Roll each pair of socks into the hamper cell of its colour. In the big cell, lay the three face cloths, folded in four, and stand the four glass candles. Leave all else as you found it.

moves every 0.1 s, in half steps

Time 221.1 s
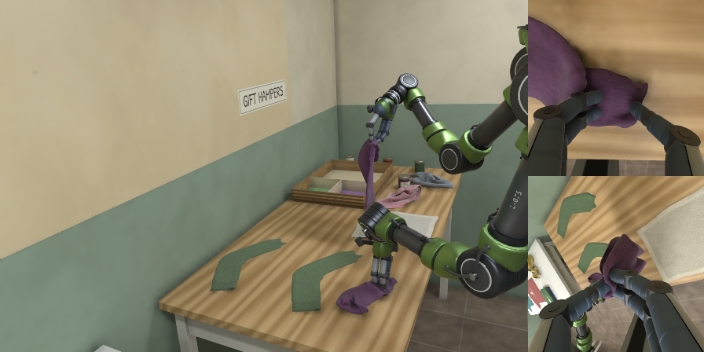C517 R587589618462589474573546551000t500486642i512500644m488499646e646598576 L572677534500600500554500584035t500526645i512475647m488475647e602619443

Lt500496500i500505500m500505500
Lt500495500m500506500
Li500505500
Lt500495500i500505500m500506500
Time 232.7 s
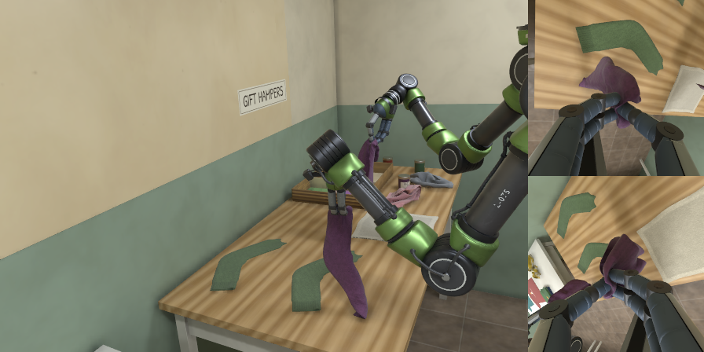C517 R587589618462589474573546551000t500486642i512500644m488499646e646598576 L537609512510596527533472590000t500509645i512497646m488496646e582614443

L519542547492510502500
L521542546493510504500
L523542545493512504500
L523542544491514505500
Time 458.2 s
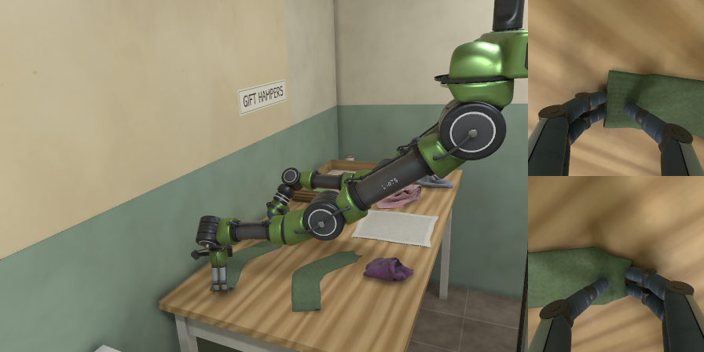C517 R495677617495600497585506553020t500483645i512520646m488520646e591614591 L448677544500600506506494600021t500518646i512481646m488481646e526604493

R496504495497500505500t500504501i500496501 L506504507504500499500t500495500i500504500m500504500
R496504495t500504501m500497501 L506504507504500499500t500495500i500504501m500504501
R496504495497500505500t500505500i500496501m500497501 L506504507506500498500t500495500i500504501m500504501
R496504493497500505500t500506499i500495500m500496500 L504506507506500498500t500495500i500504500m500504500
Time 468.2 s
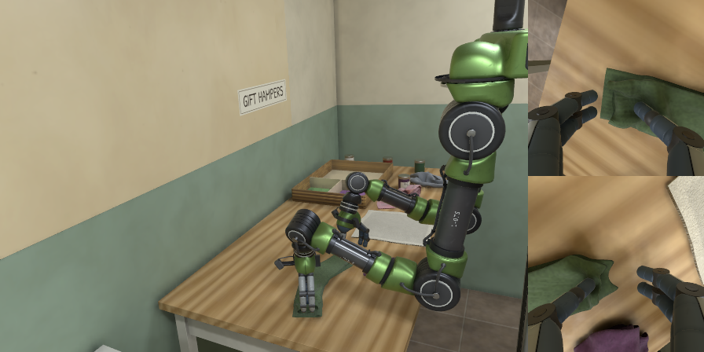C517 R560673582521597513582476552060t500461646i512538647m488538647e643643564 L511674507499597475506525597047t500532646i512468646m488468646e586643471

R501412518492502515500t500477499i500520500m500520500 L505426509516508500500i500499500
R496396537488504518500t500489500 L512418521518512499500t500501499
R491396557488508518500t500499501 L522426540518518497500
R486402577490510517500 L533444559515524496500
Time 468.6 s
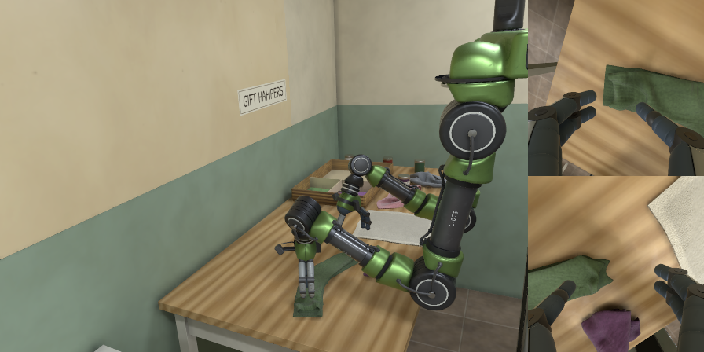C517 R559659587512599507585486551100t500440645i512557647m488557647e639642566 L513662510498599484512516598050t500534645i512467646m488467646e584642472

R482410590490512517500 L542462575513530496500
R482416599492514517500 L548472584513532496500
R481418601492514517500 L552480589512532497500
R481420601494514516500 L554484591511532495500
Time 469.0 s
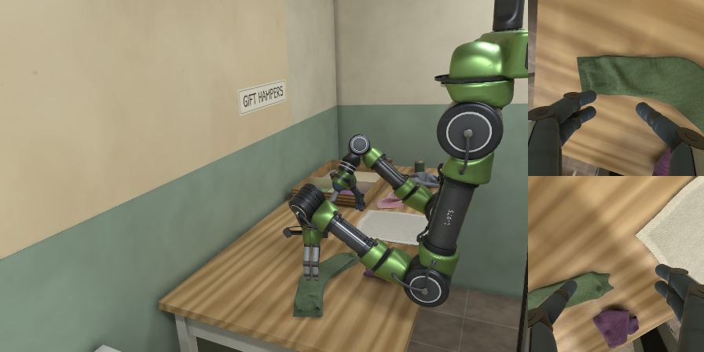C517 R556645602503600502589497545100t500441646i512557647m488558647e631640574 L520657523498600492529509595050t500534645i512467646m488467646e582642474

R479420602494512514500 L555486593511532495500
R479420602494512514500 L555490593511532495500
R477420602494512514500 L555494593512532497500
R474420601494514514500 L558498590510532497500
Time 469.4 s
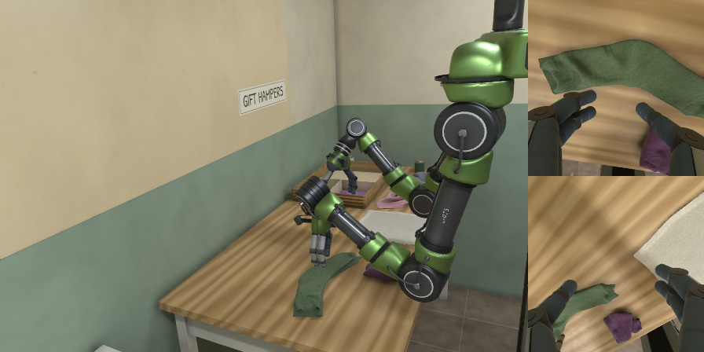C517 R552632618495600498592506539100t500441646i512557647m488558647e622635586 L528655538499600497545503589050t500534645i512467646m488467646e581641478

R472420599491514513500 L560504589506532498500
R467420597488514503500 L562508588504530499500
R461420596483514490500 L564514586502530499500
R454420594479514477500 L564516586502530499500
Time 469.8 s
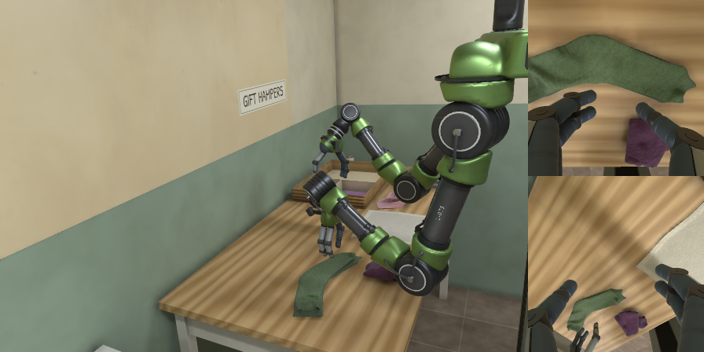C517 R547620634492599492595510531100t500441646i512557647m488558647e613626600 L538656552499600500560501580050t500534645i512467646m488467646e581640483

R449420591477514471500 L565520584502530499500
R446420588476514467500 L565520584502528499500
R445420586474514466500 L564520582502528499500
R445422584474514466500 L564520580500528500500
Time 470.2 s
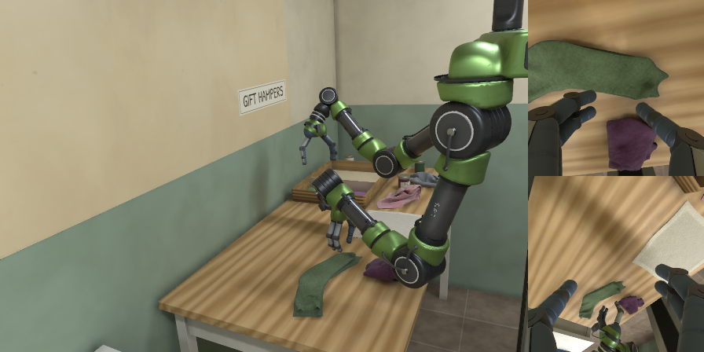C517 R539608649508597478597497523100t500441646i512557647m488558647e600605616 L548660566500600500572501570050t500534645i512467646m488467646e582639489

R447426579476514467500 L561518578500528500500
R450434572477514471500 L557518571500526500500
R458444559483512476500 L548514561502522499500
R469456544486508481500 L538512546502516499500
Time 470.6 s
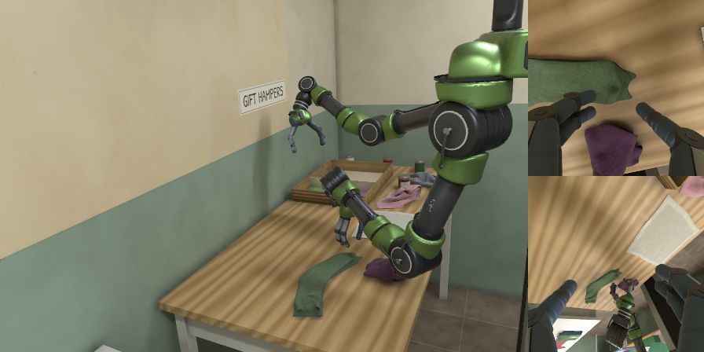C517 R531597661522590463597483517100t500441646i512557647m488558647e591578627 L557663578499600499581501558050t500534645i512467646m488467646e582637496

R482472526 L525506528
hold
R500494500
hold
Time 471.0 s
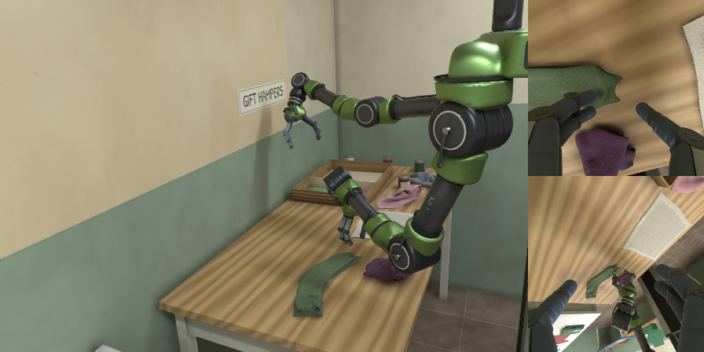C517 R529594665526588460596479516100t500441646i512557647m488558647e589565629 L560664581500600500583501555050t500534645i512467646m488467646e582636498

hold
hold
hold
hold
R502496493 L501498496
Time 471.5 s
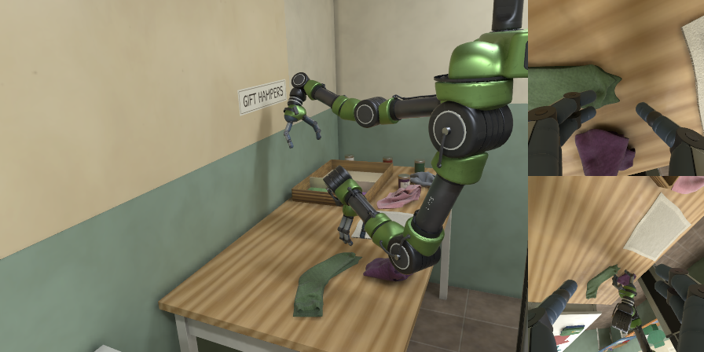C517 R528594665526588460596479516100t500441646i512557647m488558647e589565629 L560664581500600500583500555050t500534645i512467646m488467646e582636498

R502496491 L500498494
hold
L499498496
hold
hold
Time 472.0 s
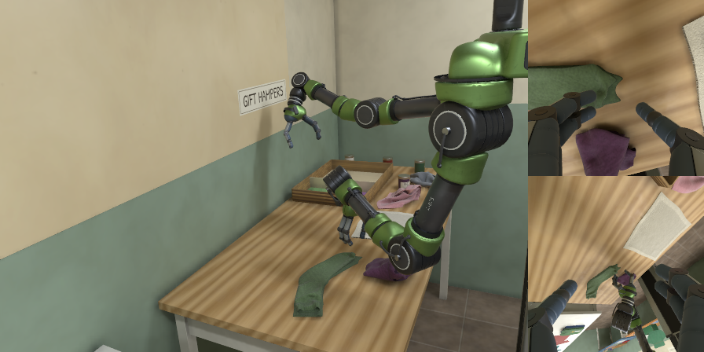C517 R528593664526588460596479516100t500441646i512557647m488558647e589566629 L560664581500600500583500555050t500534645i512467646m488467646e582636498

hold
L499506496499500502500
L496516495497500505500
L492532492494500508500
L489544489493498510500
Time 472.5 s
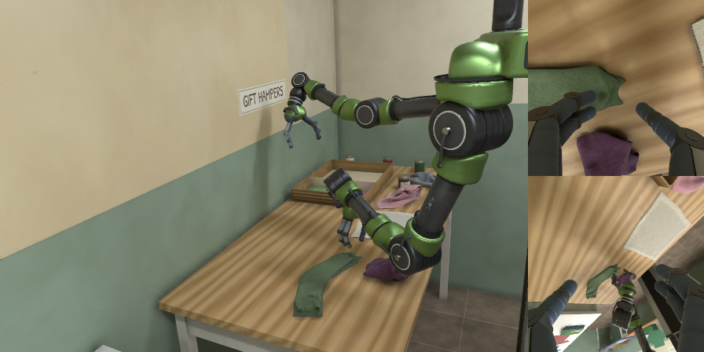C517 R528593664526588460596479516100t500441646i512557647m488558647e589566629 L559667581497600498583504555050t500534645i512467646m488467646e582636498

L489550489491498513500
L489552489493498512500
L493546491494498510500
L496538495
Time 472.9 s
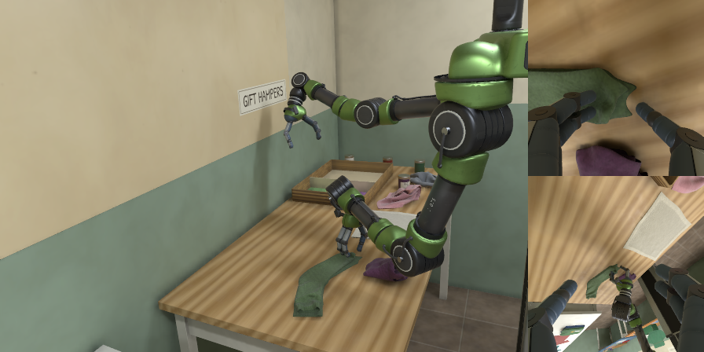C517 R528593664526588460596479516100t500441646i512557647m488558647e589566629 L557675579491599494582511556050t500534645i512467646m488467646e584637496

hold
hold
L499506496500500500500
Lt500501501
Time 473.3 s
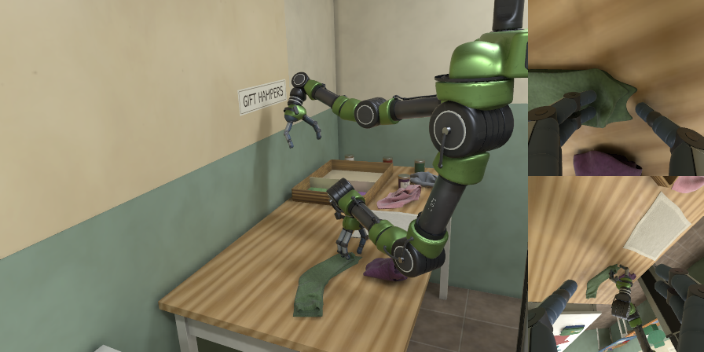C517 R529593664526588460597479516100t500441646i512557647m488558647e589566629 L557677579491599494582511556049t500534645i512467646m488467646e584637496

hold
hold
L497506497499500502500t500496500i500505500m500504500
L496506495497500503500
L494506493497500505500i500505500m500504500
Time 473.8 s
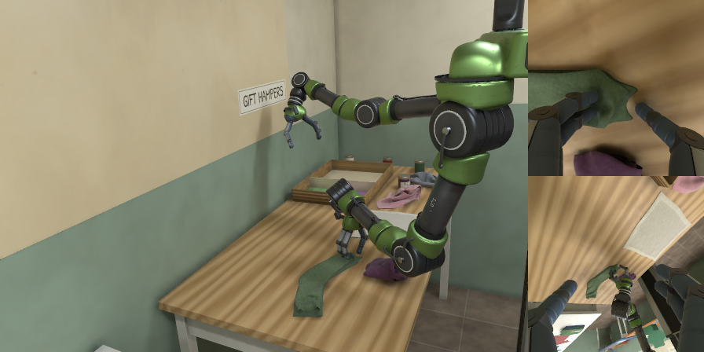C517 R529593664526588460597479516100t500441646i512557647m488558647e589565629 L557677579491599494582511556046t500533645i512470646m488470646e584637496

L493504491495500505500t500496500i500505500m500504500
L491506490495500505500i500505500m500504500
L491506490495500505500t500496500i500505500m500504500
L493506490496500507500i500505500m500504500
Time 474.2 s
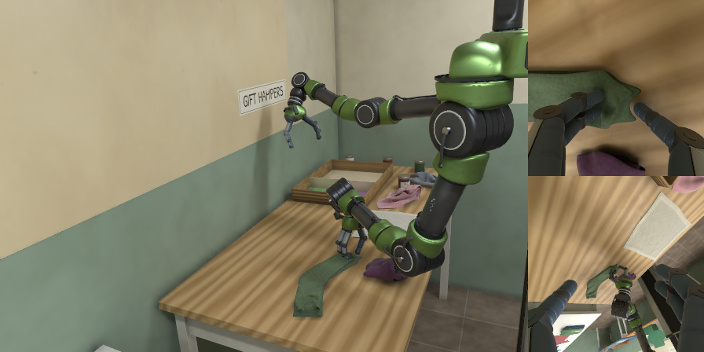C517 R529593664526588460597479516100t500441646i512557647m488558647e589565629 L556677579489599493582513555039t500531645i512476646m488474646e584637496

L493506490494498508500t500496501i500505500m500504500
L493506490494498508500i500505500m500504500
L491506490492500508500t500502501i500505500m500504500
L491508490493500510500i500505500m500504500
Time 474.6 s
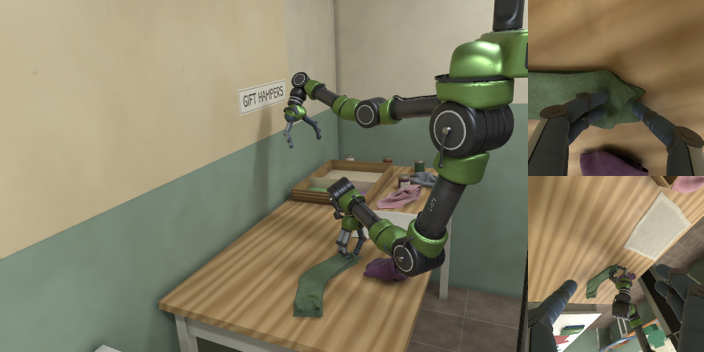C517 R529593664526588460597479516100t500441646i512557647m488558647e589565629 L555676578486599491581517555033t500530645i512481646m488479646e584637497

L491508490491500511500i500505500m500504500
L491510490489500513500i500505500m500504500
L491510490489500513500t500501500i500505500m500504500
L493512490491498513500i500505500m500504500
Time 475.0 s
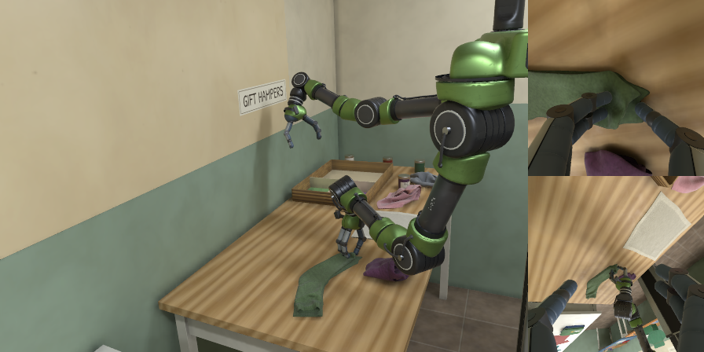C517 R529593664526588460597479516100t500441646i512557647m488558647e589565629 L554676578481597487581523554031t500533645i512487646m488483646e584637498

Li500505500m500504500
Lt500501501i500505500m500504500
Li500505500m500504500
Li500505500m500504500
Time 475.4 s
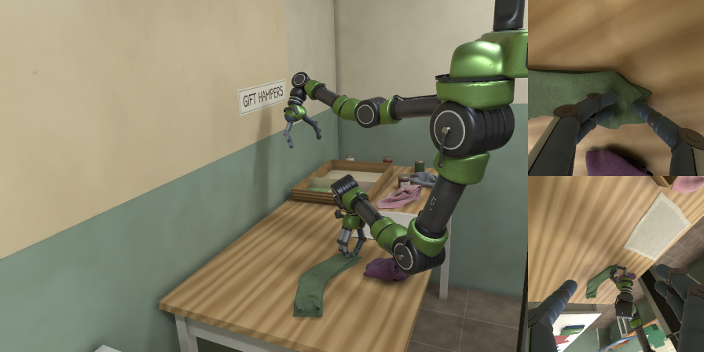C517 R529593664526588460597479516100t500441646i512557647m488558647e589565629 L554675577479597486580525555027t500534644i512493647m488488646e585637498

Li500505500m500504500
Li500505500m500504500
Li500504500m500504500
Li500503500m500504500
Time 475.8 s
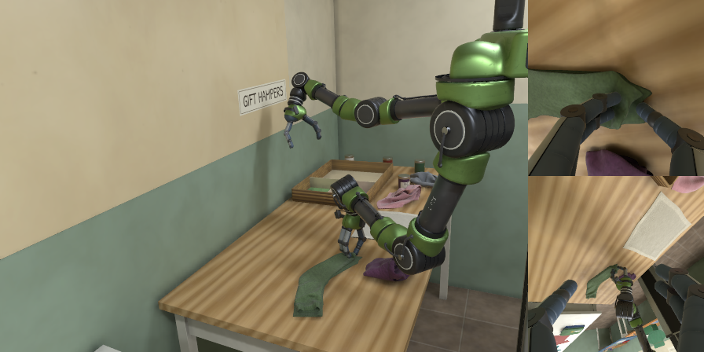C517 R529593664526588460597479516100t500441646i512557647m488558647e589565629 L554675577479597486580525555022t500535644i512498647m488492646e585637498

Lm500505500
Lm500505500
Lm500505500
Lt500499501i500502499m500501499
